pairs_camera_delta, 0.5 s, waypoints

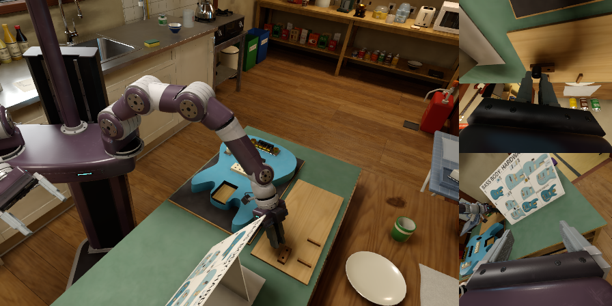R -453 149 732, 76 65 4, -60 71 -37, 94. L 147 269 916, 26 94 21, 80 -33 51, 17. Base. Camera 1684, 6 -79 -61

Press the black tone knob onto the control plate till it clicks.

R: position x=+0 y=+0 z=+0 rotation rx=-0.1 ry=+0.0 rz=+0.0 | L: position x=-10 y=-84 z=+35 rotation rx=+1.1 ry=-9.5 rz=-7.4 grip=-17 | base forward=+0 left=+0 turn_left=+0.0
